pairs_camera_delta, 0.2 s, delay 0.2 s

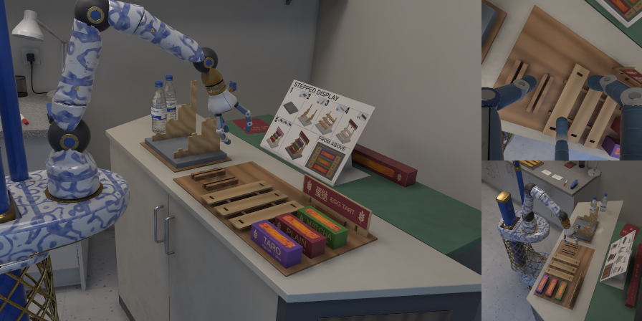R -24 -91 1447, 32 80 51, 55 29 -78, 74, tips 0 -45 147, 39 23 147, -39 22 147. Base. Camera 675, 6 -92 -39

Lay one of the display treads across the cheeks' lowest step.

position x=-2 y=-1 z=-1 rotation rx=+0.0 ry=+0.0 rz=-0.1 grip=-1 thumb thumb_x=+0 thumb_y=+0 thumb_z=+0 index index_x=+0 index_y=+0 index_z=+0 middle middle_x=+0 middle_y=+0 middle_z=+0 | base forward=+18 left=-12 turn_left=+0.0
